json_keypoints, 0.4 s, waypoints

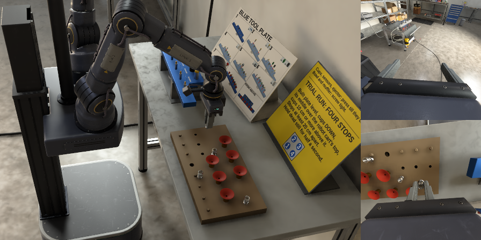R 432 -342 86, 0 0 -100, 1 100 0, 16. L -169 475 297, -86 -32 -41, -35 94 0, 110. Base. Camera -10 -1421 1102, 23 72 -66, 97 -25 6
{"right": {"points": [431.9, -341.6, 206.3, 431.6, -359.9, 86.4, 431.9, -323.8, 86.3]}, "left": {"points": [-66.4, 512.6, 345.9, -191.6, 535.6, 296.9, -146.6, 413.7, 296.8]}, "base": [0.0, 0.0, 0.000]}

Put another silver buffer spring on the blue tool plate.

{"right": {"points": [423.2, -205.5, 257.9, 422.8, -221.8, 138.0, 423.1, -189.1, 137.9]}, "left": {"points": [-66.5, 513.2, 345.6, -191.8, 536.0, 296.5, -146.6, 414.1, 296.7]}}
